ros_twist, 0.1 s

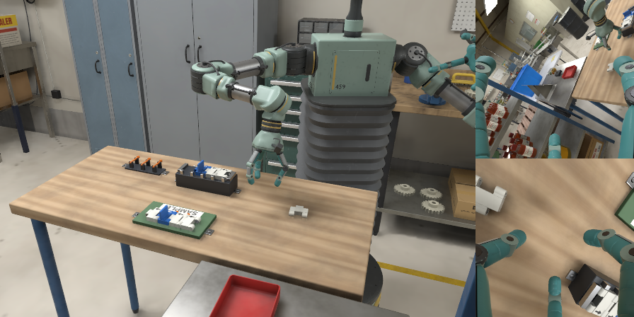R 466 -337 992, 24 -15 -96, -28 -96 8, 77, tips 0 -47 147, 41 23 146, -40 23 147. L 377 220 1321, 49 -86 -12, -83 -42 -37, 142, tips 0 82 147, 71 -41 147, -71 -41 147. Base. Camera 1535 -383 1571, -90 -2 -43, -2 100 -1

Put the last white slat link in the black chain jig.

right_twist: {linear: {x: 0.119, y: 0.206, z: -0.076}, angular: {x: -0.14, y: 0.04, z: 1.05}}
right_gripper: {position: 0.078}
right_thumb: {thumb_x: 0.000, thumb_y: 0.000, thumb_z: 0.000}
right_index: {index_x: 0.000, index_y: 0.000, index_z: 0.000}
right_middle: {middle_x: 0.000, middle_y: 0.000, middle_z: 0.000}
left_twist: {linear: {x: 0.000, y: 0.000, z: 0.000}, angular: {x: 0.00, y: 0.00, z: 0.00}}
left_gripper: {position: 0.142}
left_thumb: {thumb_x: 0.000, thumb_y: 0.000, thumb_z: 0.000}
left_index: {index_x: 0.000, index_y: 0.000, index_z: 0.000}
left_middle: {middle_x: 0.000, middle_y: 0.000, middle_z: 0.000}
cmd_vel: {linear: {x: 0.000, y: 0.000}, angular: {z: 0.00}}
